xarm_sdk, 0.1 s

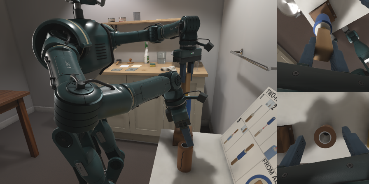R 470 -246 942, 34 0 -94, -3 -100 -1, 72. L 483 -71 1100, -1 1 -100, -80 -60 0, 27. Base. Camera 365 -767 1291, -11 94 -34, 99 10 -4
right.set_servo_cartesian([470.0, -245.7, 942.2, -179.6, -19.6, -2.1])
right.set_gripper_position(556)
left.set_servo_cartesian([482.7, -70.6, 1099.8, -180.0, 0.5, -53.1])
left.set_gripper_position(210)
base.move(0.0, 0.0, 0.0)

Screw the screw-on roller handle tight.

right.set_servo_cartesian([470.0, -245.8, 942.2, -179.5, -19.6, -2.1])
left.set_servo_cartesian([482.8, -70.4, 1099.8, -180.6, 0.1, -52.6])
left.set_gripper_position(341)
base.move(-0.1, 0.2, 0.0)
